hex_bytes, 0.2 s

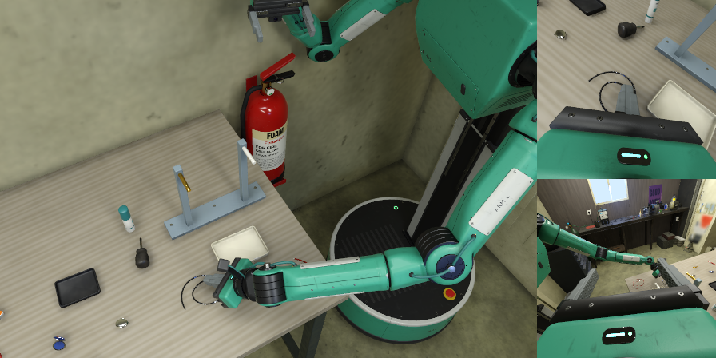R 48 670 923, 23 19 -95, -97 -4 -24, 110. L -129 1113 533, -71 61 35, 45 0 89, 0. Camera 2002, 1 80 61, 100 -1 0

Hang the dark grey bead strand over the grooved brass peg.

8008008008008008000009C878B6F07EC7FA811FFF
